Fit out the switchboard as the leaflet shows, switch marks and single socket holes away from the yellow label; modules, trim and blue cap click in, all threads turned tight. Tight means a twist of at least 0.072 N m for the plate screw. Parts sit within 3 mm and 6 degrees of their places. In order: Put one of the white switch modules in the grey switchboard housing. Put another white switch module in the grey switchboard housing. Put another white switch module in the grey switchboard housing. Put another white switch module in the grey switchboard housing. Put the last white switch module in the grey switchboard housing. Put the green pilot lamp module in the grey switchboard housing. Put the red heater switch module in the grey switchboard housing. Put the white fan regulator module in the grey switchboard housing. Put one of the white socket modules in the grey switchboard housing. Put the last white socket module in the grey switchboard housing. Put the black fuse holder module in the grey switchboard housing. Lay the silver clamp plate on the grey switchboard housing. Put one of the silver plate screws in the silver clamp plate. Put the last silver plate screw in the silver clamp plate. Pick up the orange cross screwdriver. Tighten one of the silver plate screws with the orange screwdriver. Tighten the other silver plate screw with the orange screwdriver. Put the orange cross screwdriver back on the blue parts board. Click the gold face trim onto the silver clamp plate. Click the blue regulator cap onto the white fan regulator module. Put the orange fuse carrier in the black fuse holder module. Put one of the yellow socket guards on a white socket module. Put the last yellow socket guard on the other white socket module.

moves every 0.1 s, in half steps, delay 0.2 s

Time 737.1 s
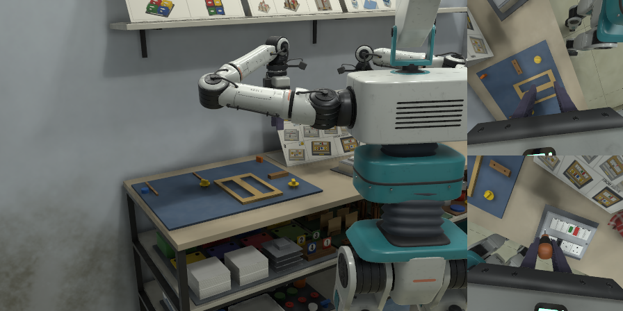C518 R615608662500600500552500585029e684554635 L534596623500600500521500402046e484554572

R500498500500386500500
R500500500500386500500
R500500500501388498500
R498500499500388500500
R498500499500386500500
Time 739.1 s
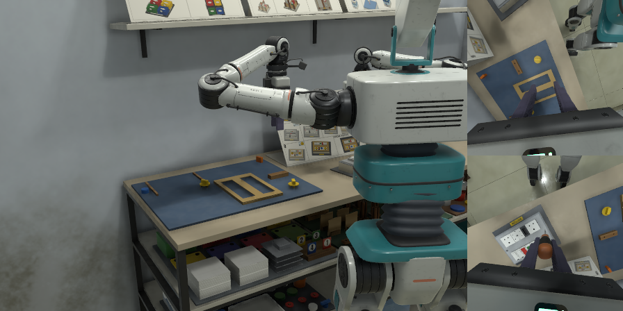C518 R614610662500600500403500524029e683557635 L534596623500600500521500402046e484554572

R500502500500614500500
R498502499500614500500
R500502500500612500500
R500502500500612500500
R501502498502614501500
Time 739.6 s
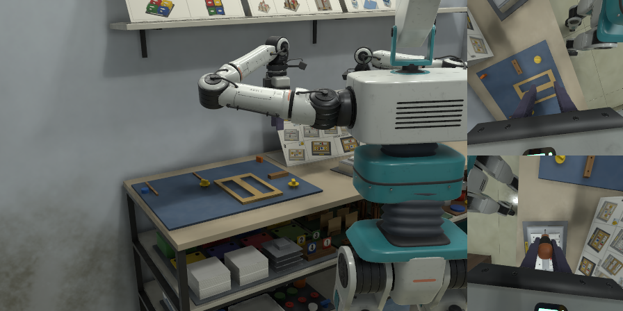C518 R615610662500600500474500597029e683557635 L534596623500600500521500402046e484554572

R501502498502614501500
R500502500500612500500
R499502502500612500500
R498502499500614500500
R498502499500614500500
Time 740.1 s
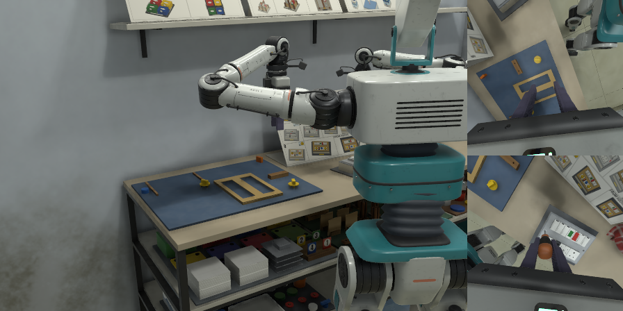C518 R615610662500600500572500569029e684556635 L534596623500600500521500402046e484554572

R498502499500612500500
R500502500500612500500
R500502500500612500500
R499502502500614500500
R499502502500614500500
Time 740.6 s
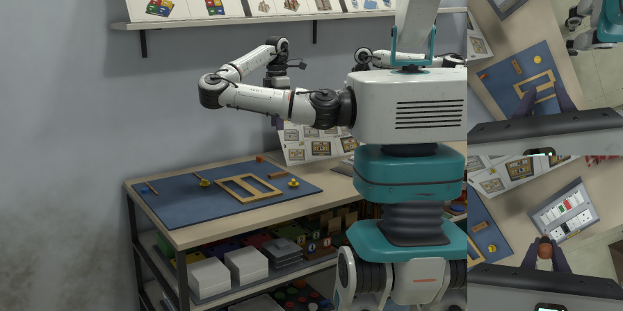C518 R614610662500600500596500470029e684554635 L534596623500600500521500402046e484554572

R499502502500614500500
R500502500500608500500
R500502500500568500500
R500502500500526500500
hold
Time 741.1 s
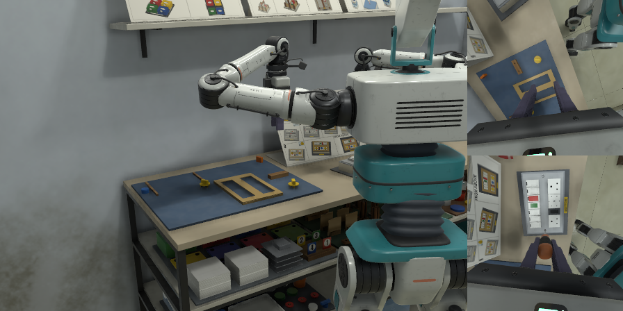C518 R614610662500600500535500406029e684553634 L534596623500600500521500402046e484554572

hold
R499496502
R499490502500496500500
R500488500500460500500
R501486498500418500500
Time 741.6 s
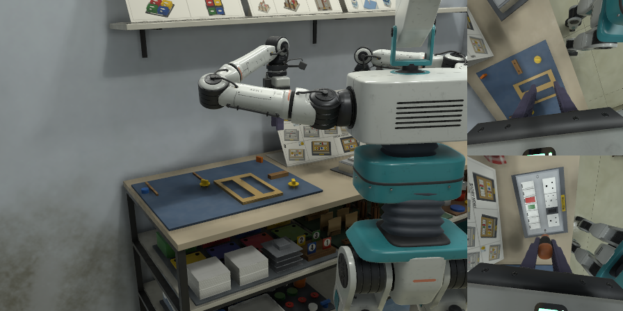C518 R614610662500600500534500406029e684553634 L534597623500600500521500402046e484555572

R501496498500398500500
R500500500500394500500
R502500501502394501500
R500500500502394501500
R500500500500394500500
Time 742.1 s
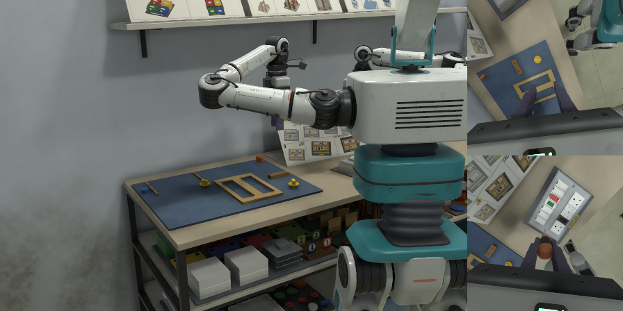C518 R614608662500600500595500468029e684553635 L534596623500600500521500402046e484554572

R500500500500396500500
R502502501500396500500
R502504501500402500500
R500508500500438500500
R500510500500486500500
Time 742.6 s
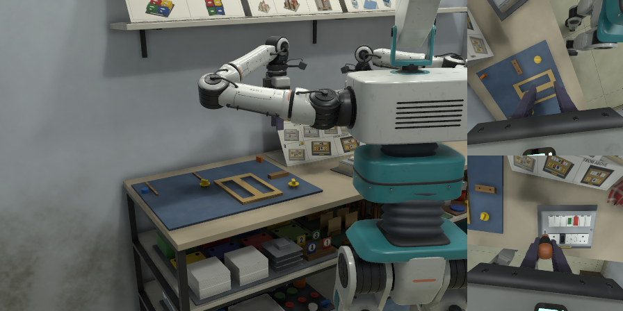C518 R615609662500600500580500561029e684555635 L534596623500600500521500402046e484554572

R500508500500542500500
R500504500500588500500
R498504499500608500500
R498502499500602500500
R500502500500566500500
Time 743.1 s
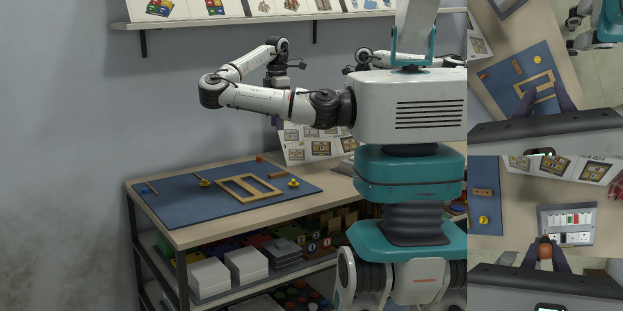C518 R615610662500600500598500521029e684555635 L534596623500600500521500402046e484554572

hold
R499502502500508500500
hold
R499502502500502500500
R500500500500482500500
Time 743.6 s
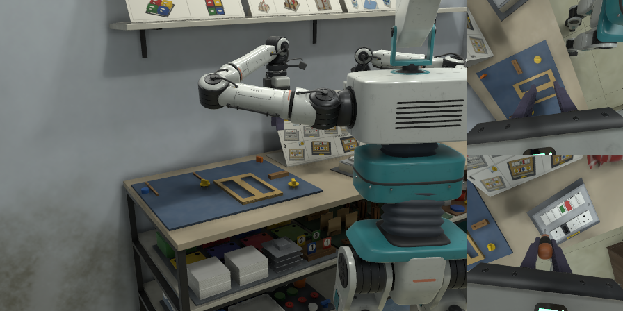C518 R614610662500600500600500494029e683555635 L534596623500600500521500402046e484554572

R502498501500464500500
R502490501500470500500
R500484500
R500486500
hold
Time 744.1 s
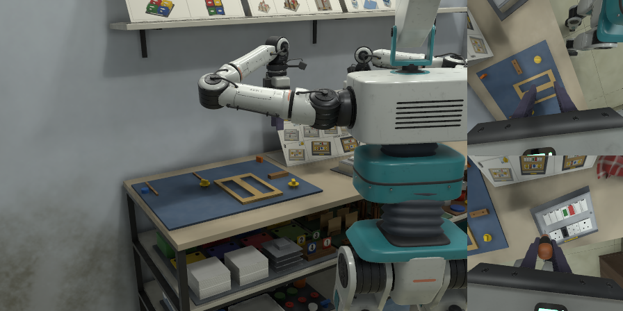C518 R615608662500600500599500512029e683554635 L534596623500600500521500402046e484555572

hold
R500500500
R500498500 L502498501
R500486500 L517490507502500494500
R500474500499500502500 L537482517502500486500
R501472496498498508500 L570486530505500474500
R504478493497498518500 L604494544508500465500
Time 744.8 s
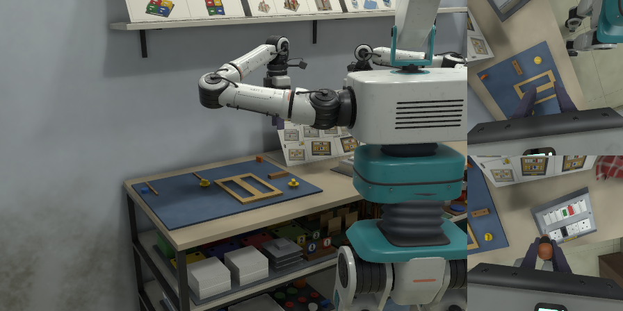C518 R615606662500600500599500512029e683552634 L536595624503600501521500402046e485554574

R507488490493496531500 L625498552510500457500
R511496484490494543500 L636496557511500453500e513498535
R514496481489494553500 L639494558512500451500e513502535
R515494477489494559500 L638492558512500451500e514508537
R514498479491494556500 L630492553509500453500e516514540
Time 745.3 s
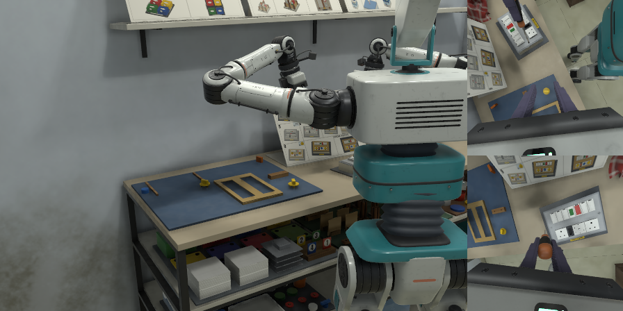C518 R616602659473596494595527515029e703561632 L567593637537592508521500402046e489553584

R511506482493494548500 L615492549510500457500e516516538
R508514488495496534500 L581494537509498467500
R504518493496498520500 L550496522506498479500
R501512496498498508500 L522498510
L507500504
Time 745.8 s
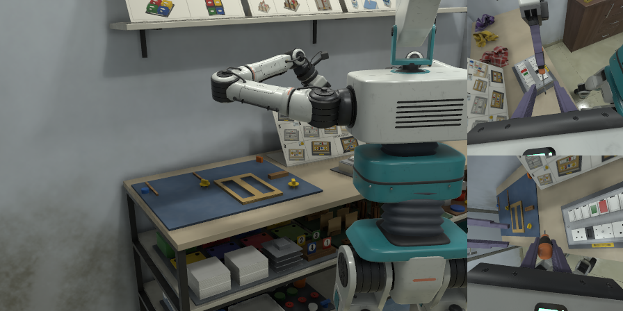C518 R619603655437577487575564516029e721575623 L595592648566574514521500402046e492555593

hold
hold
L506506500
L514514502
L527528506
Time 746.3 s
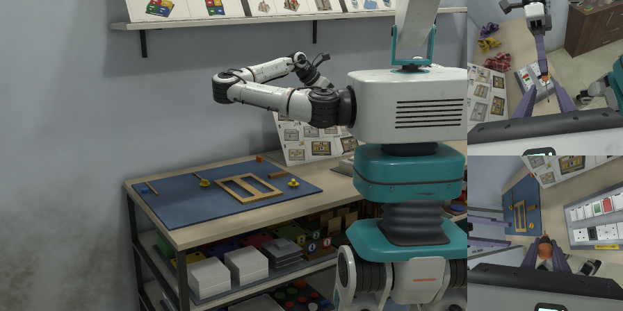C518 R619604654435574486573567516029e722577622 L598591650569571515521500402046e493556594

L539540509
L547550511
L551554512
L549552510
L545544509
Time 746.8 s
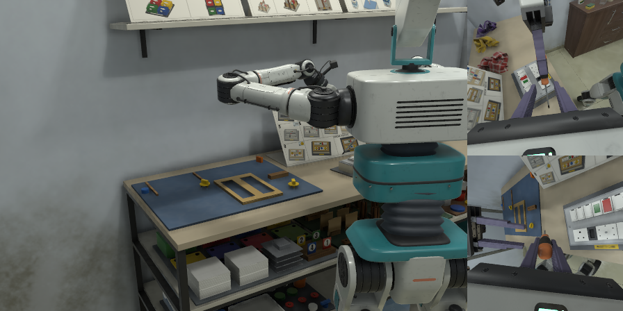C518 R619604654435575486573567516029e722577622 L608601652569571515521500402046e499559602

L531532507e519506522
L517520505e509500511
L508508502e507498506
Le503500503
hold
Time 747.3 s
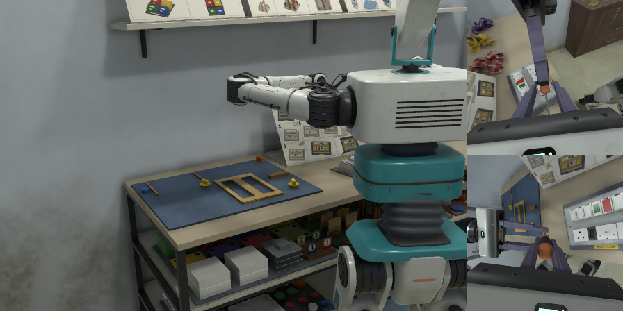C518 R619604654435574486573567516029e722578622 L616611654569571515521500402046e504560608

hold
L500500500501500498470
hold
hold
hold
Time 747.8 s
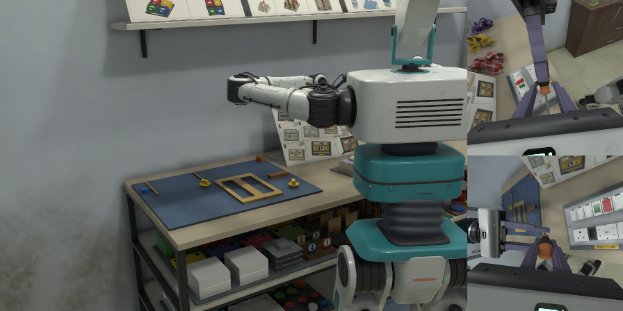C518 R619604654435574486573567516029e722577622 L617611654569570515521500402043e504561608

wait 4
R502500501500500500517
hold
hold
R499500502
hold
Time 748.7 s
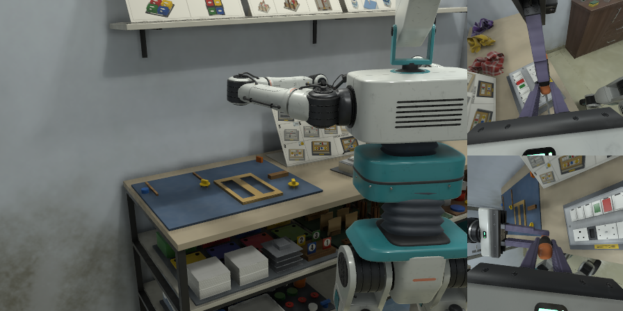C518 R620604654435574486573567516046e722577622 L617611653569570515521500402026e504561608

hold
R506494500
R516482502
R531464507
R547446509
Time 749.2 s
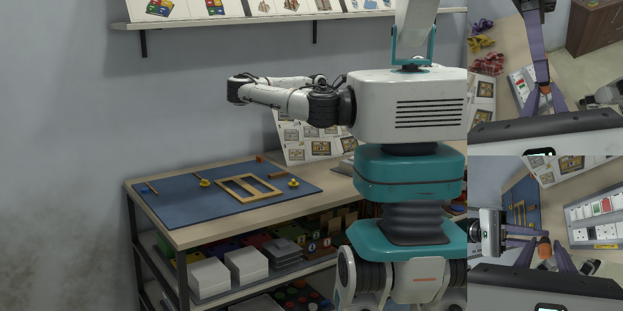C518 R621603655435574486573567516046e722577622 L617611654569570515521500402026e504561608

R552450508501500498500
R544476506500502494500
R553498503501502484500 L493500502496496501500
R578506503502504471500 L482500505489490501500
R605508503503508461500 L460500509479478502500
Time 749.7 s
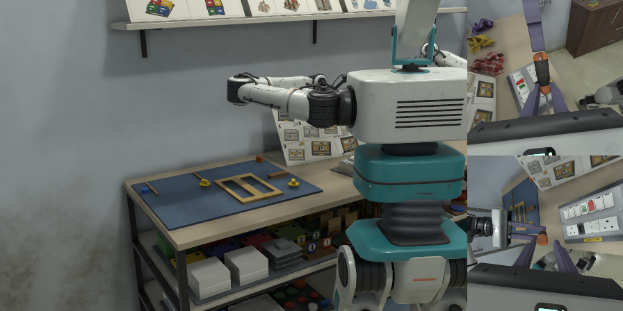C518 R635594656439578487577562515046e727571619 L616611654569571515522499403026e504561608

R626508504504510455500 L435502515463462504500
R636506505505510454500 L412504523450448507500
R638506506505510452500 L397504527444436507500e479478471
R631510506507510452500e525456472 L389504527443430509500e480474469
R619516507506510456500e526452466 L387502526445426510500e488476478
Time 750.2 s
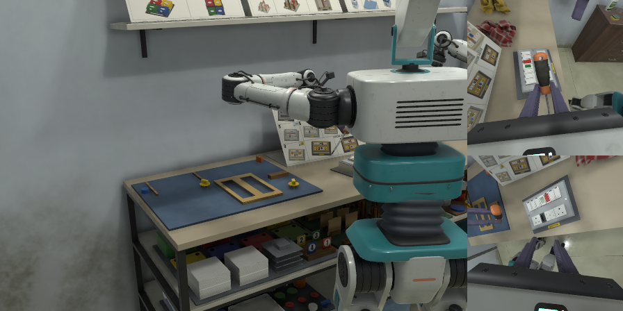C518 R668596658473596495596527509046e734562613 L597611659560579513558468425026e499557602

R596522504505508466500e520470472 L386502528447424510500
R563528503504504478500 L388504529451422513500
R533522501503502488500 L386506528453420514500
R513510499 L386504528457420513500
R502502501 L386502528461418514500
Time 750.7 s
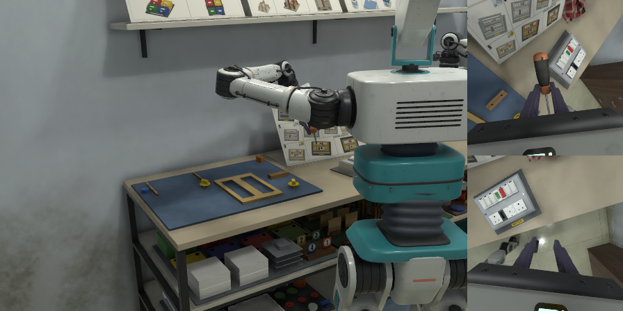C518 R690601658499600500600501504046e740557606 L566612666544589510590456504026e496552597

L386504528463416514500
L386504530467414515500e512478510
L386502530470414517500
L386504530474412518500
L386512528476412518500
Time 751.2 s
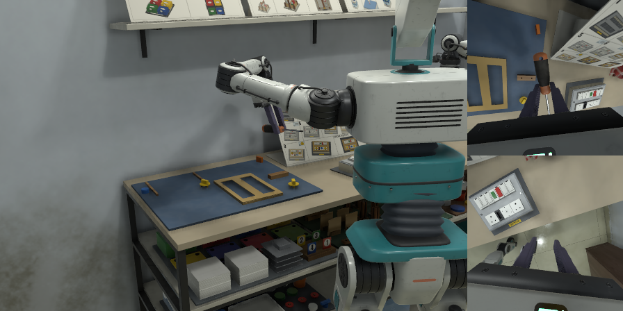C518 R690602659500600500600500504046e740557606 L535613674526596506558479579026e497548597

L386528528480412519500
L386552530484410520500
L395572526488418520500
L409584522491430518500
L432588518496448513500
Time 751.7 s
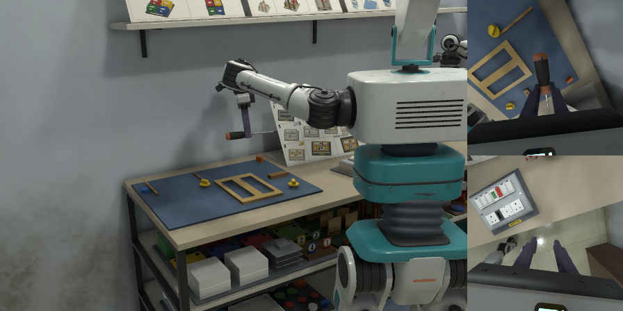C518 R690602659500600500600500504046e740557606 L505623681508600501481500598026e503551605

L461590512499470510500
L481588507500486506500
L495584505
L499570502
L500548500
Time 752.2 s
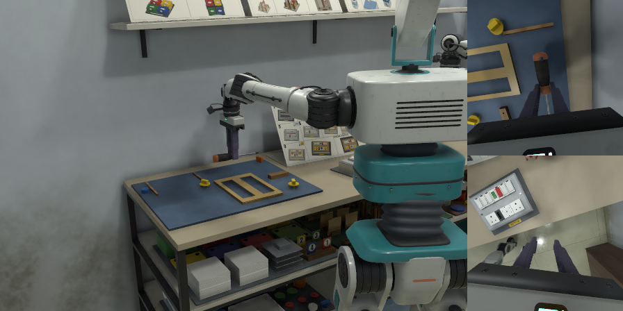C518 R690602659500600500600500504046e740557606 L494647684500600500455500589026e508563612

L500528500
L502514501500500500500
L502506501
hold
hold
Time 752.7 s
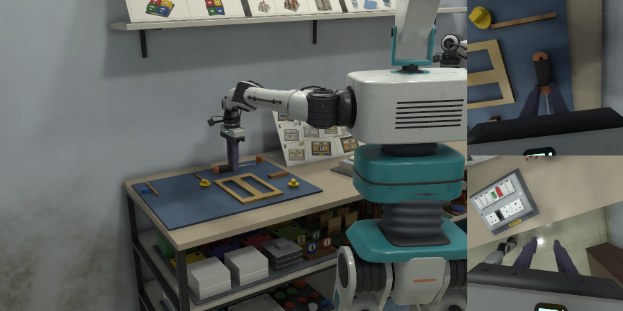C518 R690602659500600500600500504046e740557606 L494654684500600500455500589026e509567613

hold
hold
L501502502
hold
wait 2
L500502500501500498518
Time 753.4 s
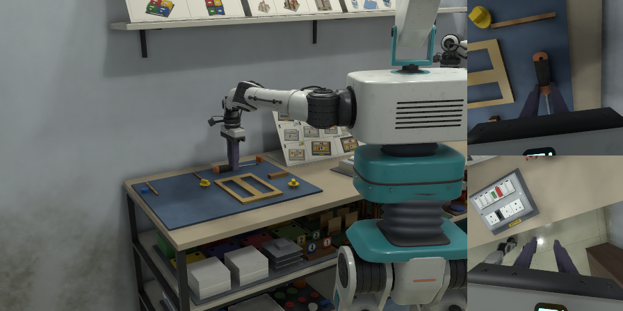C518 R690602658500600500600500504046e740557606 L495654684500600500455500589026e509567613

hold
hold
hold
hold
L500500500
L500496500
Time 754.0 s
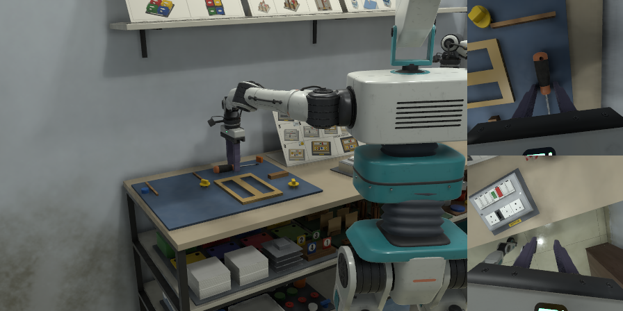C518 R690602659500600500600500504046e740557606 L495655684500600500455501589044e509567613

L500480500
Re501500498 L500460500e491468493
L504434493
L511412482500502500500
L526404460500506500500
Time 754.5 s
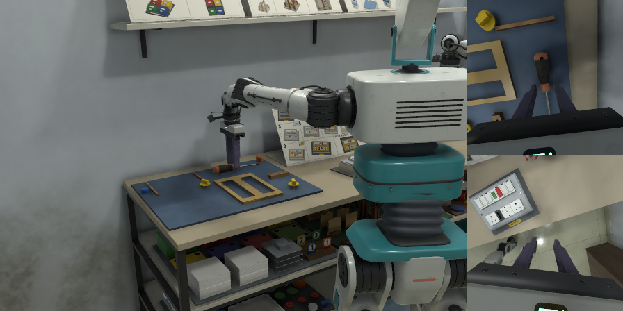C518 R690602659499600500600500504046e740557606 L495646683500600500455500589044e507561611

L541406437500510500500e444448426
L553406415498512499500e443460413
L563404401498514499500
R506500493500504500500 L570402391498516499500
R517500484500508500500 L574400386496516499500
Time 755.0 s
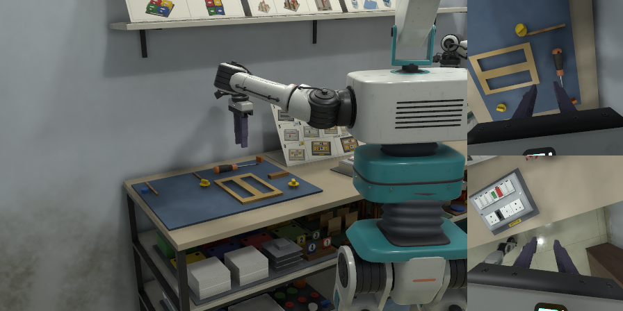C518 R690602659499600500600501504046e740557606 L507620665500600501464499593044e493548591

R535502466500518500500 L574406386496516499500
R551508446500528500500 L572418385496516499500e483492443
R568526430500536500500 L569446389496516499500e486498453
R579548418498544499500 L566474398496514499500e489504464
R582566415498546499500 L551494423495510496500
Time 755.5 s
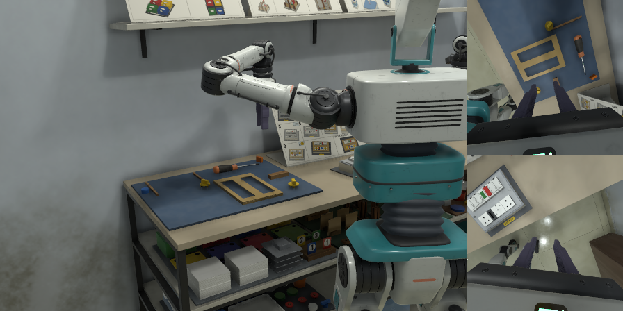C518 R701604647499600501599501483046e749560593 L526598635499600502478498598044e486546572

R585576414498546499500 L533500451495508496500
R583582413498546499500 L518500474
R583582413498546499500
R577580420500542500500 L501500498498500499500
R568576430500538500500e491502393
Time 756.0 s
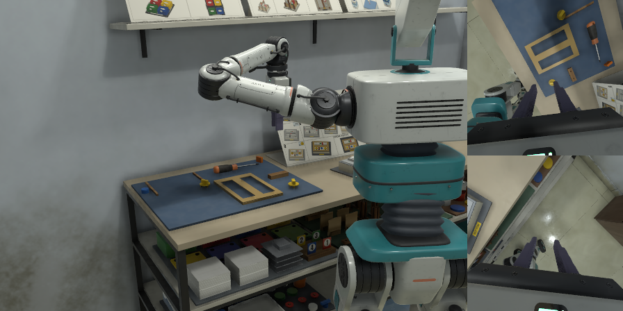C518 R724625623500600500582500442046e757565556 L534596623500600501484499599044e485547568

R552558448498528499500e489502428
R535538466499518498500e494502457
R518520482501508498500
L500502500
hold
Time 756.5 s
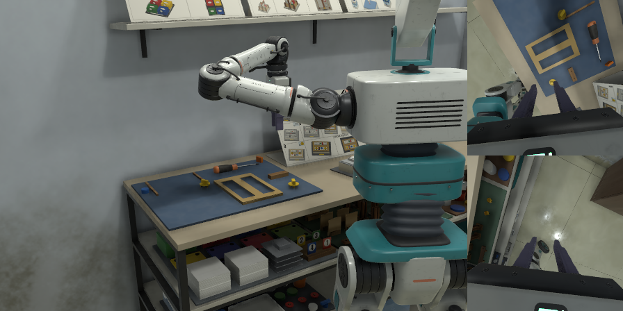C518 R736639611500600500566500425046e754565538 L534596623500600500484500599044e485547568

hold
hold
B500500501
B500500506
B500500512
B500500517
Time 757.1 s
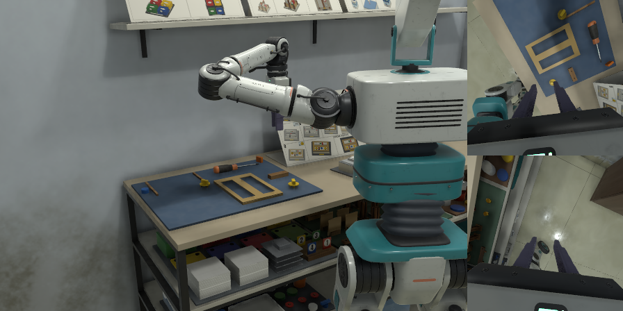C518 R736639611500600500567500426046e754565539 L534597622500600500484500599044e485547568

B500500522
B500500528
R499500502 B500500534
L498500499 B500500539
B500500543
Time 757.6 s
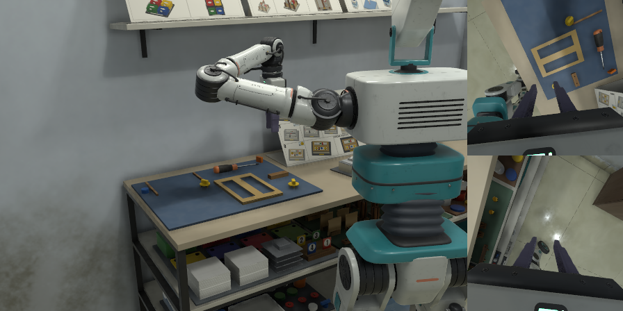C518 R730639621500600500573500431046e754565552 L527597615500600500475500597044e483547555

B500500548
B500500552
L501500498 B500500557
R498500499 B500500561
B500500565
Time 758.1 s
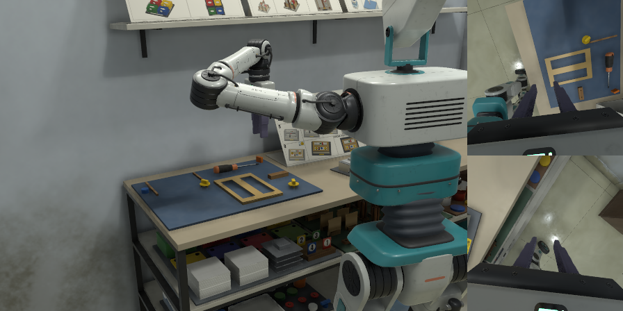C518 R714639639500600500584500446046e750565577 L516597597500600500458500591044e483548529

B500500568
B500500571
R499500502 B500500574
B500500577
B500500579
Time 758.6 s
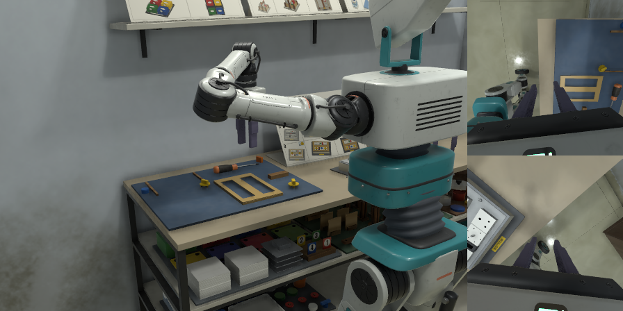C518 R686639660500600500595500469046e737565610 L506597569500600500436500577044e492548493

B500500581
B500500583
B500500584
B500500585
L501500498 B500500585
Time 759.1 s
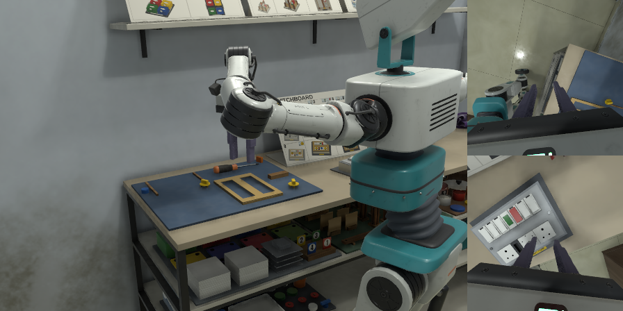C518 R647639675500600500600500499046e710565643 L503597533500600501416500554044e513548456

B500500585
B500500585
B500500585
B500500584
B500500582
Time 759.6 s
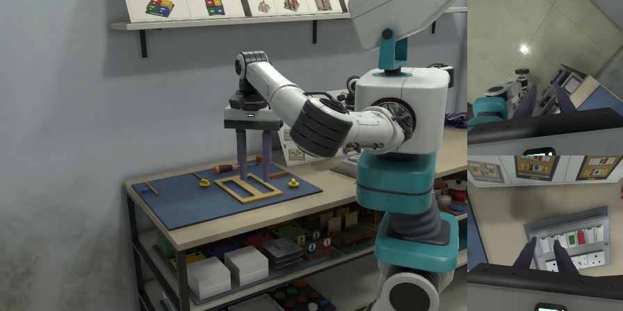C518 R603639677500600500595500531046e673565667 L513597496500600501403500524044e547548427

B500500581
B500500579
B500500576
B500500574
R500500500500500500500 B500500571
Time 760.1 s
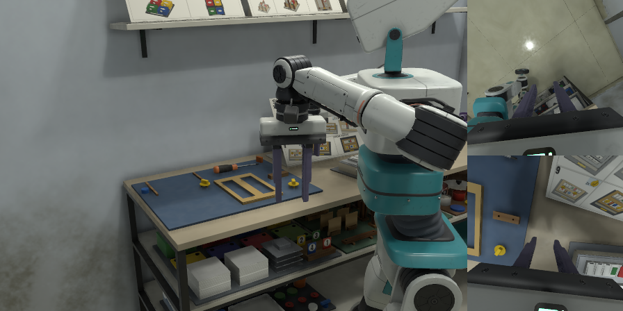C518 R567639667500600500582500557046e641565677 L530597468500600501400500496044e578548413

L498500499 B500500567
B500500564
R502500501 B500500560
B500500556
B500500551
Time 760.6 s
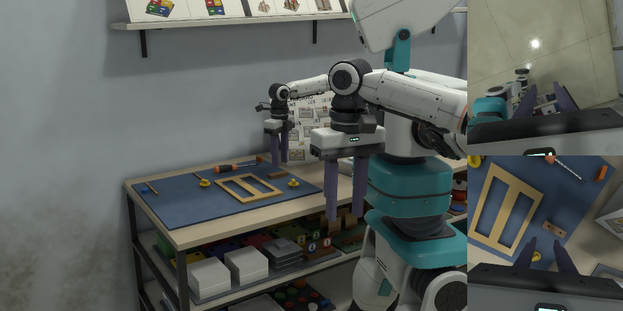C518 R533639647500600500563500578046e599565677 L555597446500600501405500468044e620548406

L499500502 B500500547
B500500542
B500500538
B500500532
R499500502 B500500527
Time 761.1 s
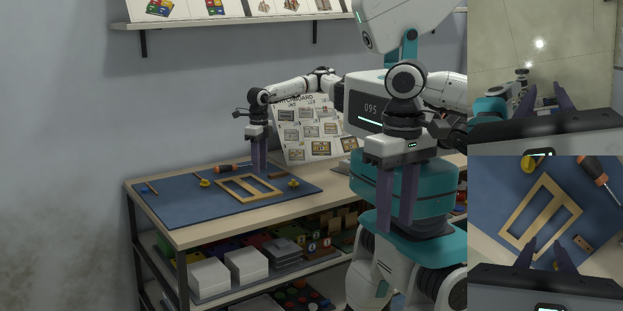C518 R516639630500600500548500588046e576565671 L574597436500600500413500451044e644548408

B500500521
B500500516
R501500502 L498500501 B500500511
hold
B503500501
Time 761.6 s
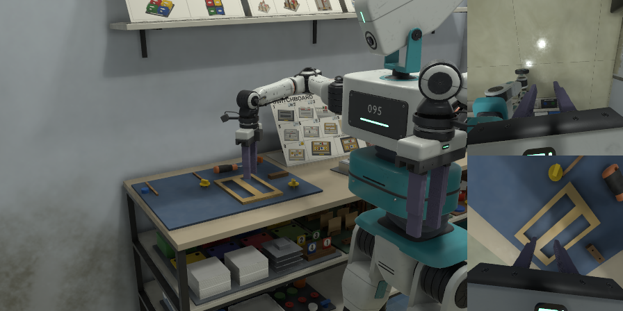C518 R509639621500600500540500592046e567565668 L583597432500600500417500444044e653548410

B512500500
B523500499
R497502497 B533500499
B542500499
B551500499
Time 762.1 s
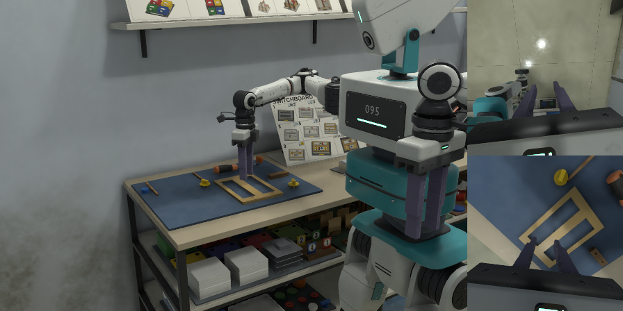C518 R503639618500600500540500592046e560565664 L578597429500600500417500444044e645547406

B557500498
B562500498
B565500498
B567500499
B566500499
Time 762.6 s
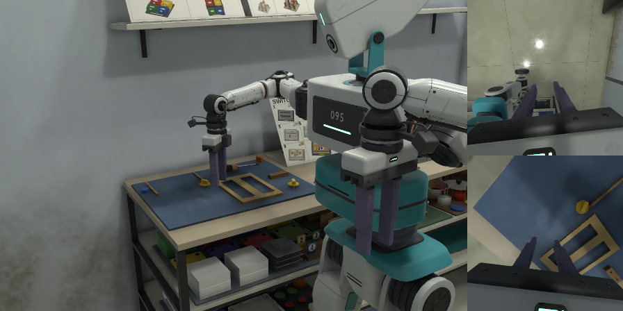C518 R477639604500600500540500592046e532565650 L550597416500600500417500444044e616547392

B564500498
B560500498
B555500498
B548500499
B540500499
